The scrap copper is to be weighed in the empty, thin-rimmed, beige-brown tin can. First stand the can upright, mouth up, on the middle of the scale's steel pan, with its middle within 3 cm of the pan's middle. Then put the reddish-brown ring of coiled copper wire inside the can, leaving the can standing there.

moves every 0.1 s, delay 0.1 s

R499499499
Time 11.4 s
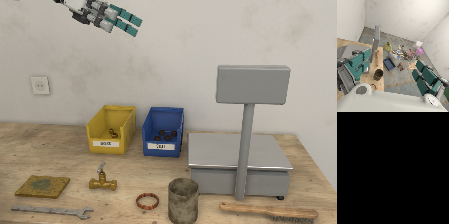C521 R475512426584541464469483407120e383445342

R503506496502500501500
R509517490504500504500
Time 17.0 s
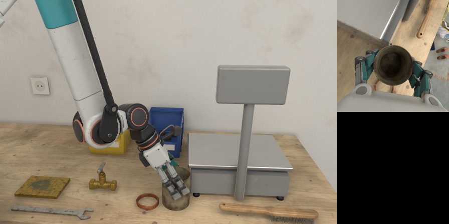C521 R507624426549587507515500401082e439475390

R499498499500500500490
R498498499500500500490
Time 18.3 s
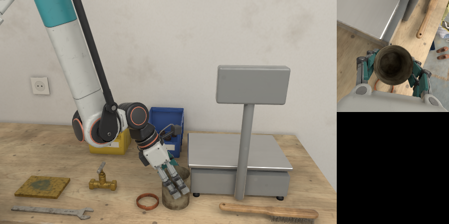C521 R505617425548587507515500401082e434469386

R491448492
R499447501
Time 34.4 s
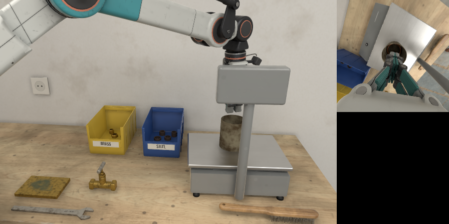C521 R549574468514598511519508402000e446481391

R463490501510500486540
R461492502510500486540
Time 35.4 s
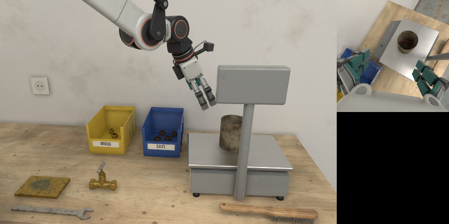C521 R528570469540587530523522405120e424461380

hold
R498498499
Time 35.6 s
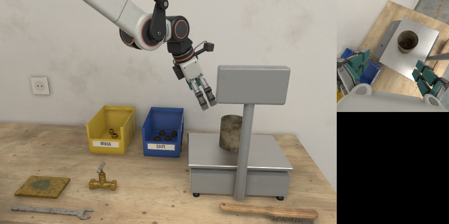C521 R528570469540587530523522405120e424461380

hold
hold
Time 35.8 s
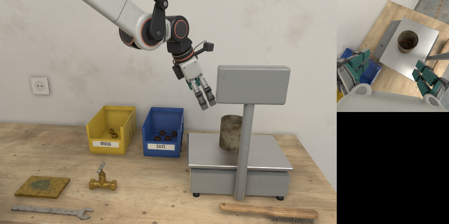C521 R528570469540587530523522405120e424461380

hold
hold
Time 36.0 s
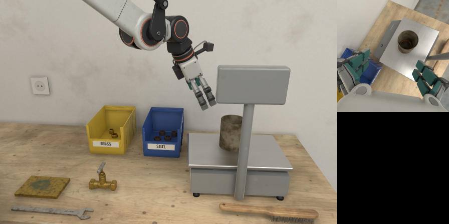C521 R528570469540587530523522405120e424461380

hold
hold
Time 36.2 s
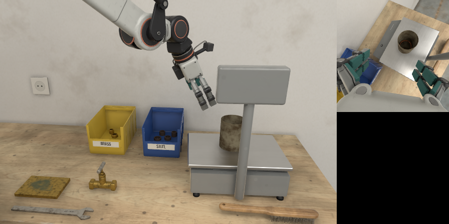C521 R528570469540587530523522405120e424461380

hold
hold
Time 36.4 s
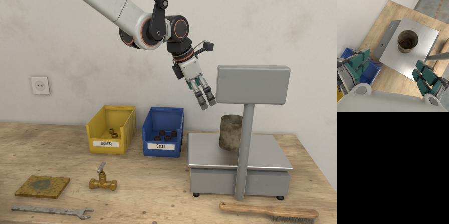C521 R528570469540587530523522405120e424461380

done
